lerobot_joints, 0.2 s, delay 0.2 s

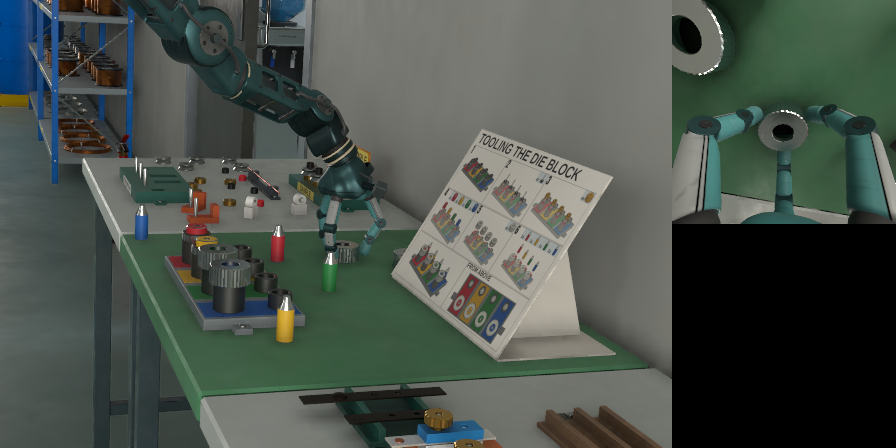R joints -22 42 27 -35 -39 -125, 596 170 823, 0 0 -100, -98 20 0, 58, tips 0 -38 152, 32 19 152, -32 19 152. Torso joints 779. Base. Camera -14 -1561 1296, 32 92 -23, 95 -31 6
{"j1.pos": -22.4, "j2.pos": 41.7, "j3.pos": 26.8, "j4.pos": -34.6, "j5.pos": -39.0, "j6.pos": -124.8, "grip.pos": 39, "thumb_x.pos": 0.0, "thumb_y.pos": -37.5, "thumb_z.pos": 152.1, "index_x.pos": 32.4, "index_y.pos": 18.7, "index_z.pos": 152.1, "middle_x.pos": -32.1, "middle_y.pos": 18.5, "middle_z.pos": 152.5, "t1.pos": 779.2, "forward.pos": 0.0, "left.pos": 0.0, "turn_left.pos": 0.0}

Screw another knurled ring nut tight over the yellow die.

{"j1.pos": -22.4, "j2.pos": 41.6, "j3.pos": 26.9, "j4.pos": -34.6, "j5.pos": -39.1, "j6.pos": -124.8, "grip.pos": 25, "thumb_x.pos": 0.0, "thumb_y.pos": -18.3, "thumb_z.pos": 146.2, "index_x.pos": 9.2, "index_y.pos": 5.4, "index_z.pos": 143.1, "middle_x.pos": -7.6, "middle_y.pos": 4.6, "middle_z.pos": 143.3, "t1.pos": 779.2, "forward.pos": -0.1, "left.pos": 0.0, "turn_left.pos": 0.0}
